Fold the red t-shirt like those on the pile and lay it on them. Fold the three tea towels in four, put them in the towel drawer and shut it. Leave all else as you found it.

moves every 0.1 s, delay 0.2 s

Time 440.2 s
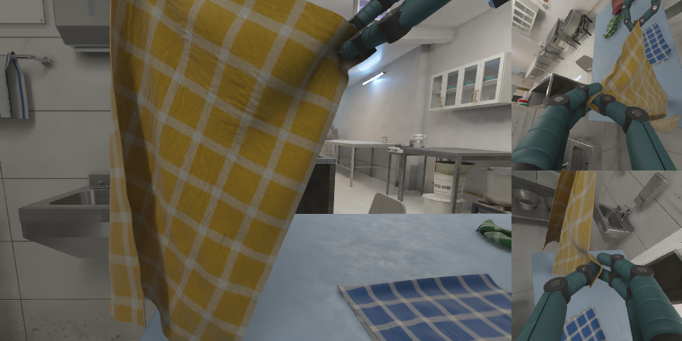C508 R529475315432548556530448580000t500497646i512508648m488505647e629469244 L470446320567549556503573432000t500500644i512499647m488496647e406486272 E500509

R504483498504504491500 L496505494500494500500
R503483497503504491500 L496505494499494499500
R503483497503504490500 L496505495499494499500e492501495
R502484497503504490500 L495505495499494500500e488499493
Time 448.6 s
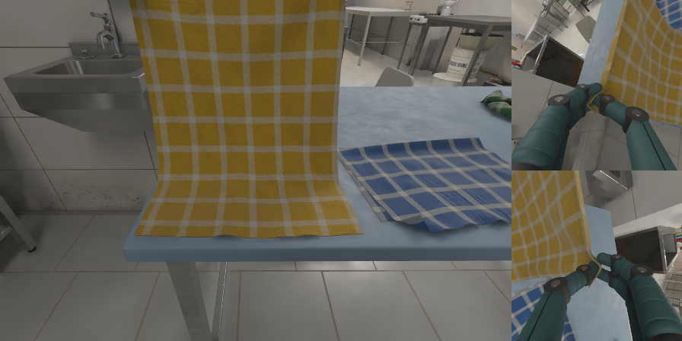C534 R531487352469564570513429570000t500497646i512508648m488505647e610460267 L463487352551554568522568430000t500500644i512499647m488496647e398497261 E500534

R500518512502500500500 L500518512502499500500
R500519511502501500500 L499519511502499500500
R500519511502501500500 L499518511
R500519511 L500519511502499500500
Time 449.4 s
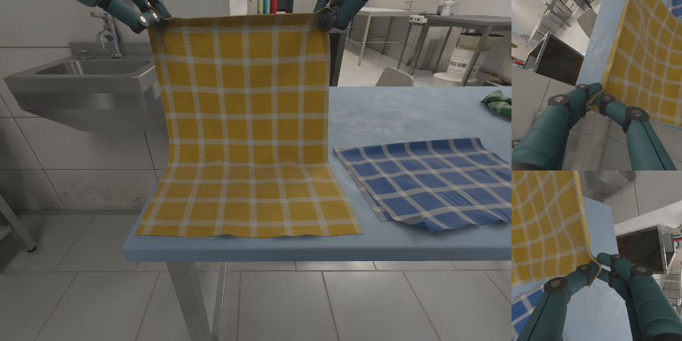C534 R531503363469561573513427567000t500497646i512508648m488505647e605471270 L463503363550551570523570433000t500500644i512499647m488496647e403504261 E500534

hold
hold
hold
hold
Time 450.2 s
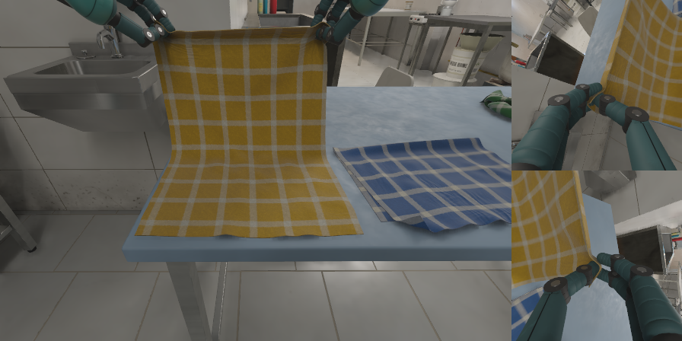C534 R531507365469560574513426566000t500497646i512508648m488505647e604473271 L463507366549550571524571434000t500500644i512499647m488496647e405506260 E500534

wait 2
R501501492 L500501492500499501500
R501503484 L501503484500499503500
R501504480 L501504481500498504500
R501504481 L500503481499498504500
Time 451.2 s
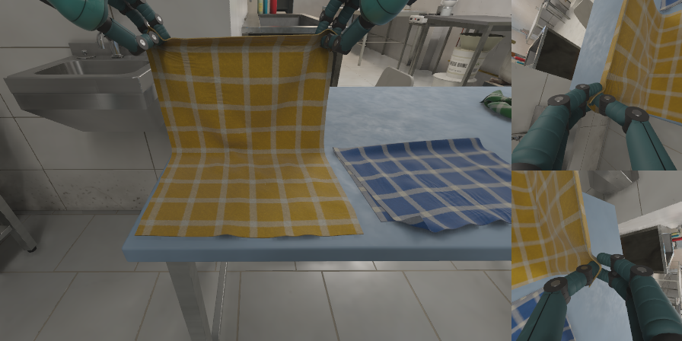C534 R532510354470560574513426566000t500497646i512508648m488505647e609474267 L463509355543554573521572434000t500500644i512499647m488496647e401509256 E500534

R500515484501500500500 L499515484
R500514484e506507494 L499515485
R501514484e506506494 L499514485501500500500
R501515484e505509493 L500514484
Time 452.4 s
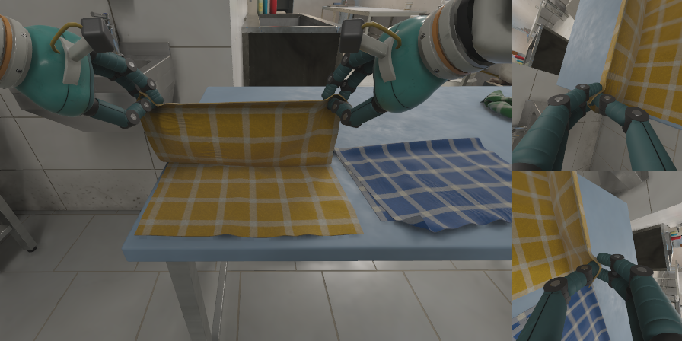C534 R532529332470558576514424564000t500497646i512508648m488505646e617489256 L463528333542552574521574436000t500500644i512499647m488496647e395524234 E500534

R500514487501500500500 L500514487501499500500
R500514487 L500514487
R500514487501500500500 L500514487501500501500
R501514487e502510492 L500514487502500501500
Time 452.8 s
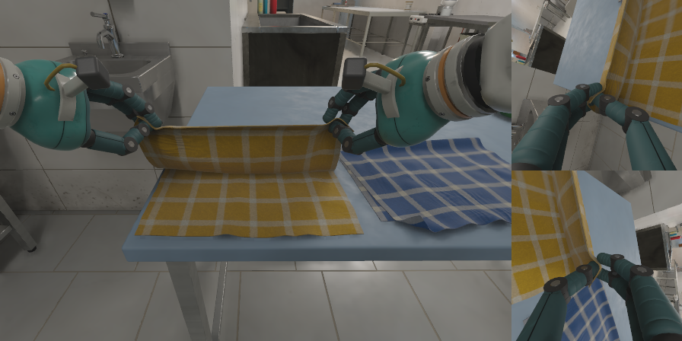C534 R532534327470557577514423562000t500497646i512508648m488505646e618493254 L463534327542551575521575437000t500500644i512499647m488496647e395526228 E500534

R501514486501500501500e502509491 L500514487
R501513487 L500514487501499500500
R500513487501501500500 L499514487
R500515487501501500500 L499514487501500500500
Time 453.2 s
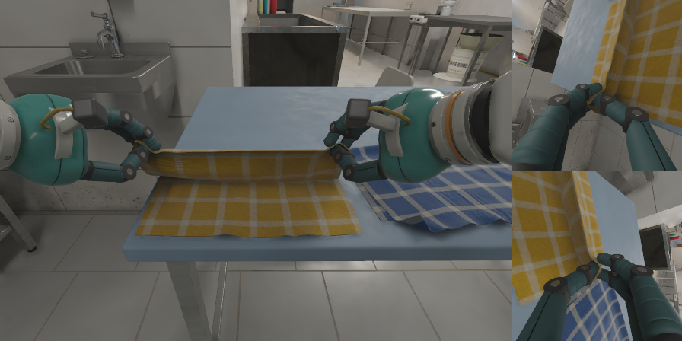C534 R532541321470556577514422561000t500497646i512508648m488505646e619498250 L463540322541550576521576439000t500500644i512499647m488496647e395530221 E500534

R500513488502500500500 L499513488
R500511489 L500512489501499500500
R501511490501500500500 L500511490502499500500
R501511490501501500500 L500511490
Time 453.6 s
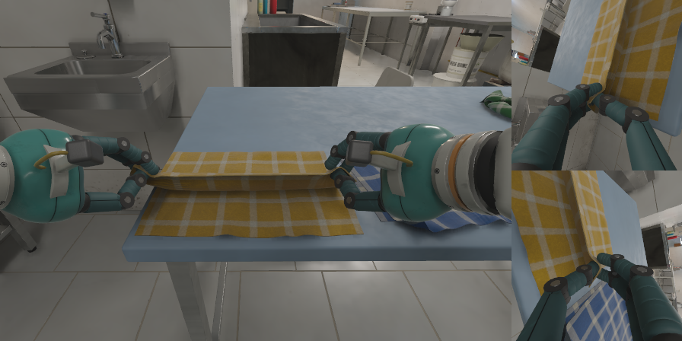C534 R532547316470554579515421560000t500497646i512508648m488505646e619503246 L463546316541549577521577439000t500500644i512499647m488496647e395532213 E500534

R501511489502501500500 L500511490501500500500
R501510490e501507493 L500510490501499500500
R500507494 L499507493
hold
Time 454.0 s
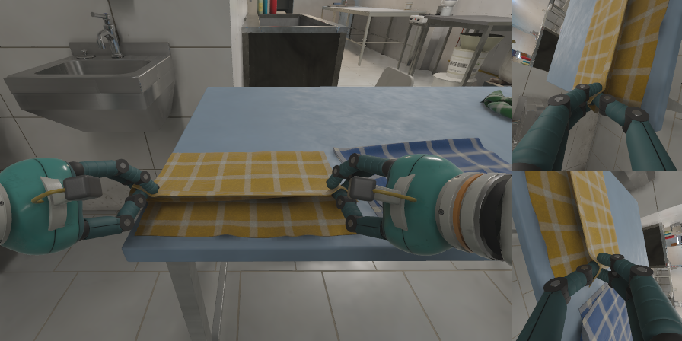C534 R532552311471553580515420558000t500497646i512508648m488505646e619508241 L463551312541547578522578441000t500500644i512499647m488496647e397534206 E500534

hold
hold
R501503497502500500500 L500504497502499501500
R501506495504500500500 L501507494504498502500
R501508493504501500500 L501508492504498502500
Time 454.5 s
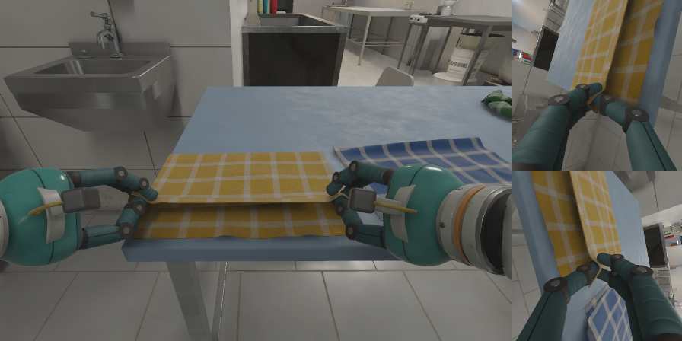C534 R532553310471552580515420558000t500497646i512508648m488505646e619509241 L463552311541547578522578442000t500500644i512499647m488496647e397535204 E500534

R501507493504501501500 L500508493504498502500
R501507494505501501500 L500508493504498502500
R501507495505501500500 L501508493504498501500
R500505496 L500505496
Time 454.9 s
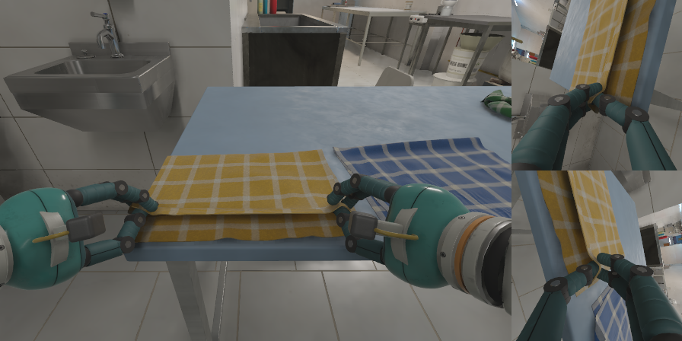C534 R532555308471548583516417553000t500497646i512508648m488505646e619513236 L464555308538544582521582447000t500500644i512499647m488496647e401538197 E500534

hold
hold
R501500500
hold
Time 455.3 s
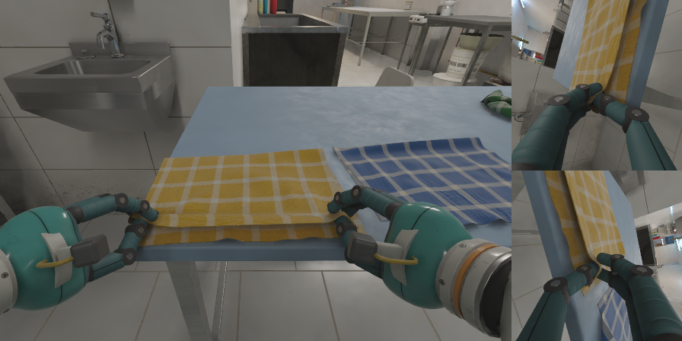C534 R532557306471544585516415549000t500497646i512508648m488505646e618516233 L464557306536541584522584450000t500500644i512499647m488496647e404539193 E500534

Ri500479489 Lt500479486i500520488m500520489
Rt500518489i500484492m500486493 Lt500486491i500513492m500514492
R500499500t500505496i500492496m500495497 Lt500497498i500503497m500506497
R500498500t500492499i500503499m500506500 L500499500t500512501i500490499m500494499
Rt500494500i500500499m500503500 Lt500508502i500494500m500498500
R501499500t500490500i500507500m500510501 L500498500t500517503i500485500m500492499
R500499500t500494500i500504500m500505500 Lt500512502i500492500m500496500
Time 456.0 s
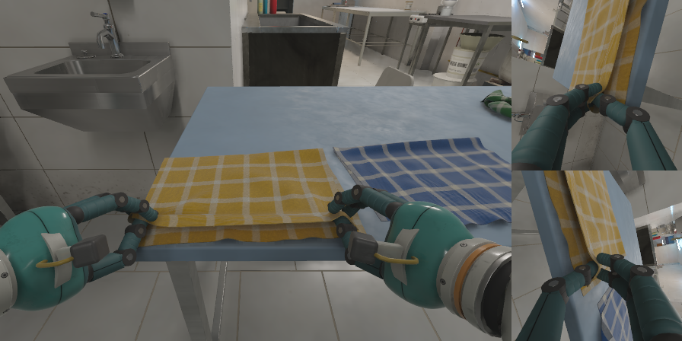C534 R532557306471544585516415550000t500493645i512508647m488506646e618516233 L464557306536541584522584450000t500501643i512498646m488493647e404539193 E500534

Rt500494500i500506500m500507500 Lt500516501i500491500m500493500
R499498500i500504500 L500501499i500497500m500496500
Rt500496500i500505500m500505500 Lt500515501i500496500m500495500
R500498500i500504500 L500503499t500513501
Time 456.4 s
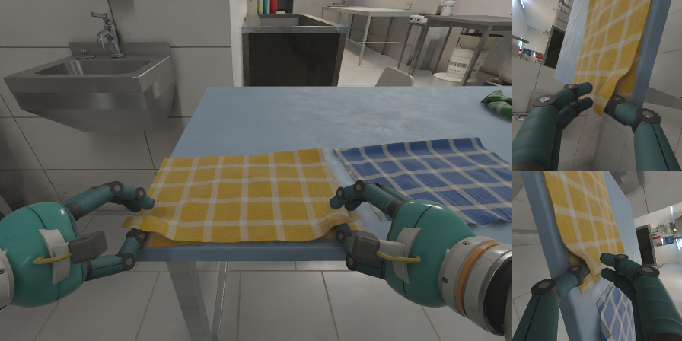C534 R532557306472544585516415549013t500484645i512514646m488514646e618516233 L464556306536541584522584450012t500515644i512484646m488486647e404539194 E500534

R502499496 L498503495t500512501
R503499492t500498500i500502500m500502500 L496504491t500511502m500498500
R504499489 L495504489t500510502i500499500
R504499490i500501500 L495504489t500508502i500501500m500501500
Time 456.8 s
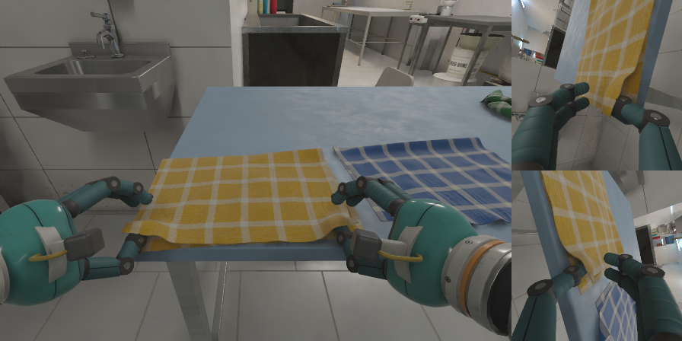C534 R533556306471544585516415550020t500481645i512518647m488518646e619516233 L463555306536541584522584450022t500521644i512482646m488482647e403539193 E500534

R504499490t500499500e505497495 L495504489t500500501i500503499m500505499
R504500490t500499500i500501500m500501500e505496495 L495504489500500501500t500503501i500501500m500501500
R504499490 L495503489t500502502i500498500m500497500
R504498490t500498500i500502500m500502500 L495500489t500505502i500495500m500494500
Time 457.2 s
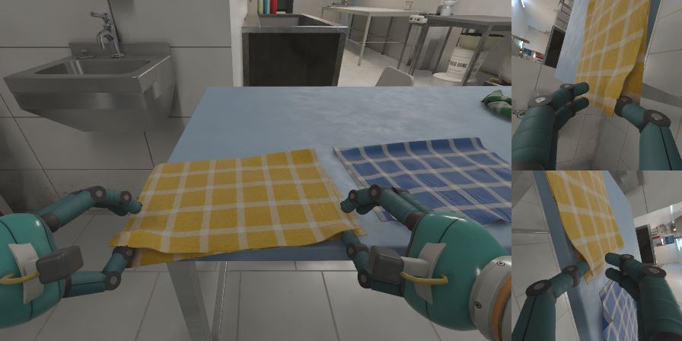C534 R535556301471544585516415550022t500480645i512519647m488519646e621515229 L461555301536541584522584450020t500520644i512482646m488483647e402538188 E500534

R504493489 L495493489t500505502
R504485489t500497500i500503500m500503500 L495484490t500505501i500496500m500496500
R504481490 L495481490t500502500
R504482491 L496482490
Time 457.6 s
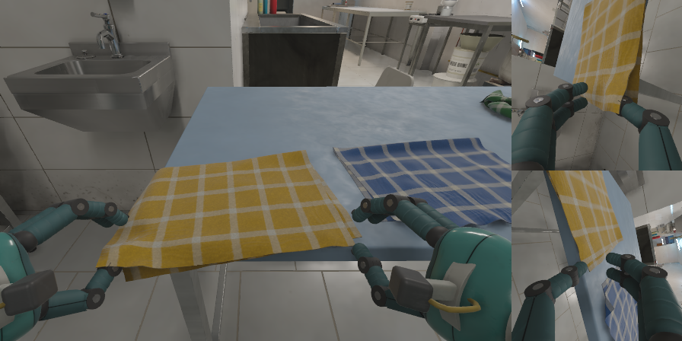C534 R536555296471544585516415550026t500478645i512521647m488521646e624514226 L459555296535541584521584450026t500523646i512479646m488479646e400536183 E500534

R502489494 L498489494
hold
hold
hold
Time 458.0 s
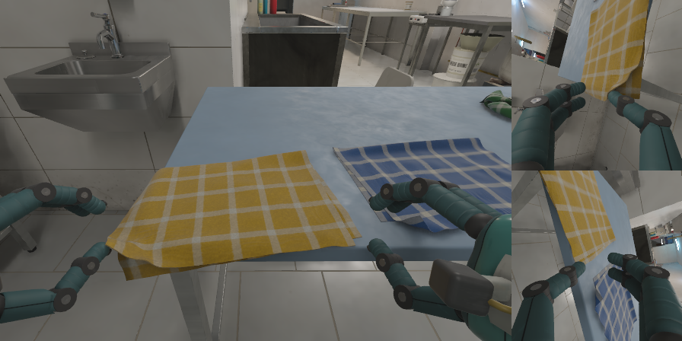C534 R538548292471544585516415550030t500476645i512523647m488523646e626511225 L458548292536541584521584450030t500524646i512477646m488477646e397533181 E500534

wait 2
R500500499 L500500498
R500499498 L500499497
L500499497
hold
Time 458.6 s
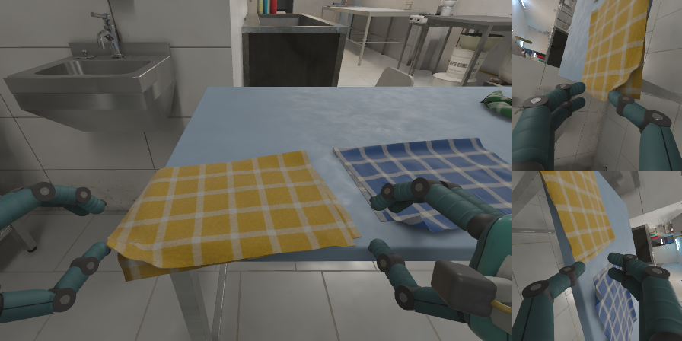C534 R538548292471544585516415550030t500476645i512523647m488523646e626511225 L458548292536541584521584450030t500524646i512477646m488477646e397533180 E500534

hold
R496497501498496495500t500499500i500501500e500492513
R492495502496493490500m500501500e499486524
R491494503496492489500i500501500e497485526
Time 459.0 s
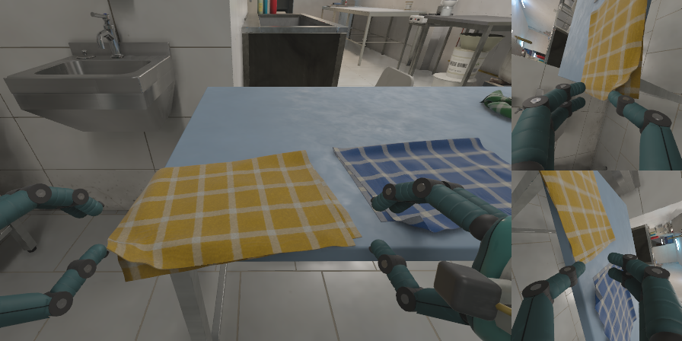C534 R538547292471544585516415550030t500476645i512523647m488523646e626511225 L458548291535541584521584450030t500524646i512477646m488477646e397533179 E500534

R491494503495491489500t500499500i500501500m500502500
R491494503495491488500t500499500i500501500 L500501500
R491493503495491488500t500498500i500502500
R491494502495492489500t500499500m500501500
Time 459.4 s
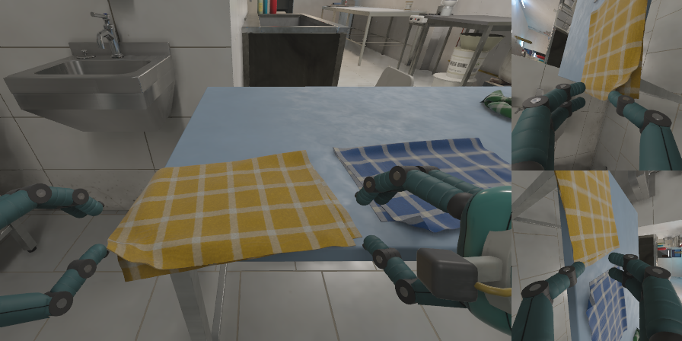C534 R534545293469554579497417556032t500475645i512524647m488524646e625504235 L458548291535541584521584450030t500524646i512477646m488477646e397533179 E500534

R491494503496492489500t500499500m500501500
R491494503496492488500t500499500
R491494503495491488500i500501500m500501500
R491494503495491489500t500499500m500501500
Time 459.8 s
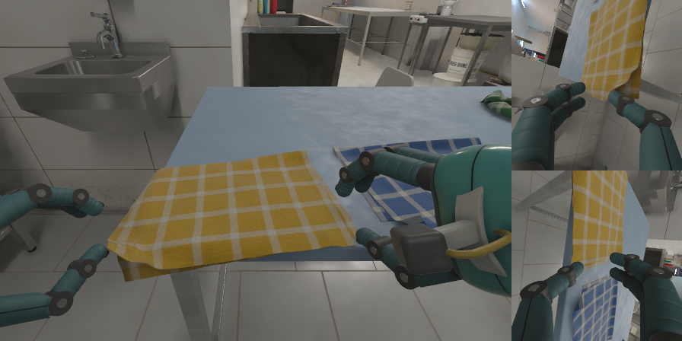C534 R530542294470564571475423559035t500474645i512526647m488525646e622498246 L458548291535541584521584450030t500524646i512477646m488477646e397533179 E500534

R491494503495492489500t500499500i500502500m500502500
R490494503495492488500t500499500i500501500
R490494504496491488500t500498500i500501500
R490494503496491489500t500499500i500501500
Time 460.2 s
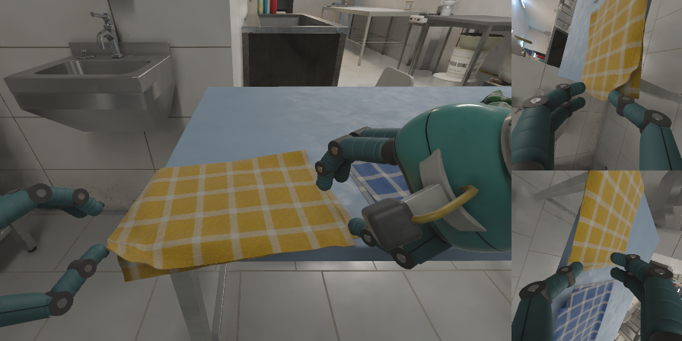C534 R526540295474574562455434560037t500472646i512527647m488527647e616491256 L458548292535541584521584450030t500524646i512477646m488477646e397533179 E500534

R491495503495492489500t500499500m500501500
R489498503495490490500i500501500e483483517
R487502504495488492500t500499500i500501500m500501500
R487504505494488494500i500501500m500501500
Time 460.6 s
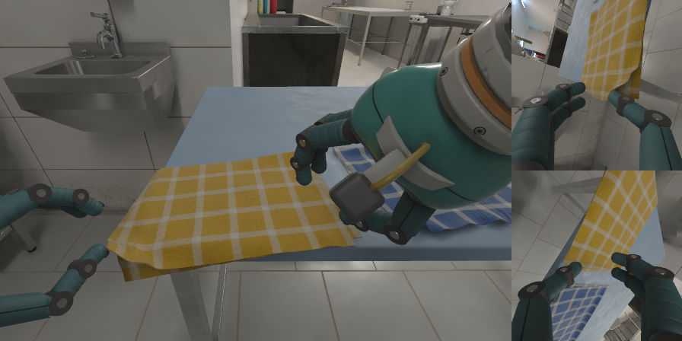C534 R522537296480582553436448557040t500471646i512528647m488528647e608485265 L458548292535541584521584450030t500524646i512477646m488477646e397533179 E500534

R487504504494488494500t500499500i500502500m500501500
R486504504495487493500t500499500i500501500m500501500
R486504504495487493500t500498500i500501500m500502500
R486504505494488493500i500501500m500501500
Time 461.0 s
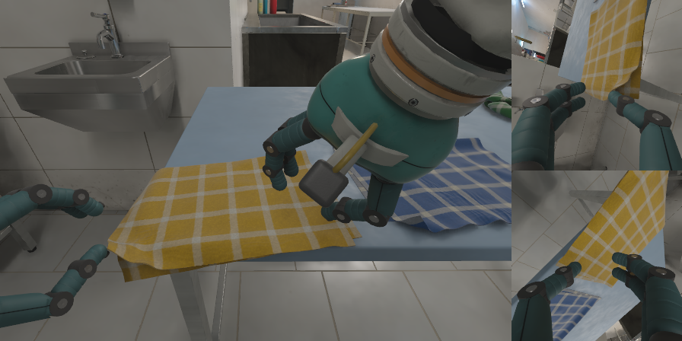C534 R516539297480588542422460548041t500470646i512529647m488529647e602480271 L458548291535541584521584450030t500524646i512477646m488477646e397533179 E500534

R487504504494488493500m500501500
R487504504495487494500i500501500m500501500
R487504504495487494500t500499500i500502500
R486504504495488493500i500501500m500501500
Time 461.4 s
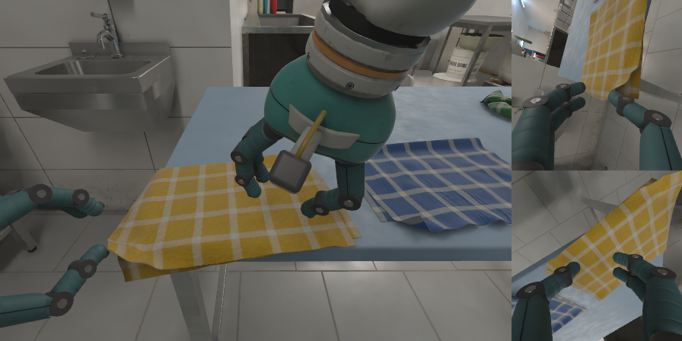C534 R510540299483594531410473534044t500469646i512530647m488530647e594477275 L458548291535541584521584450030t500524646i512477646m488477646e397533179 E500534

R486504504495488493500t500499500i500501500m500501500
R486504504494487493500t500499500i500501500m500501500
R486504505494487493500t500499500m500502500
R486505504495488494500t500499500i500501500
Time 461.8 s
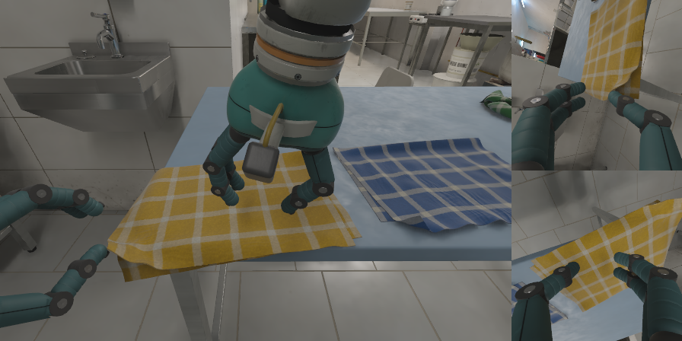C534 R504542301488597520403484518046t500468646i512531647m488531647e585475279 L458548291535541584521584450030t500524646i512477646m488477646e397533179 E500534

R486504504495488494500t500499500i500502500
R486504504495487493500t500499500
R487505504495488494500i500501500
R492509503497493496500
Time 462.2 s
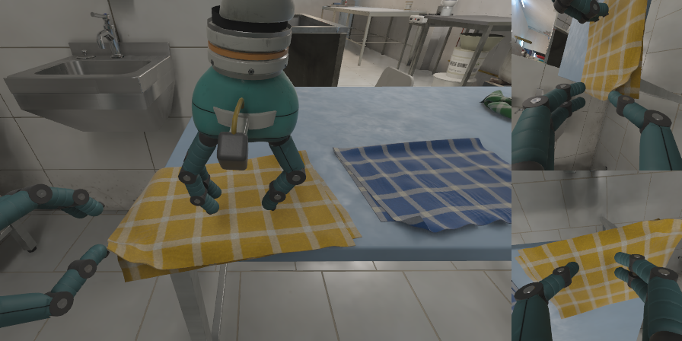C534 R498544302495599510400495500048t500467646i512532647m488532647e574474281 L458548291535541584521584450030t500524646i512477646m488477646e397533179 E500534

R498513501
R500514500
R500514500
R500514500
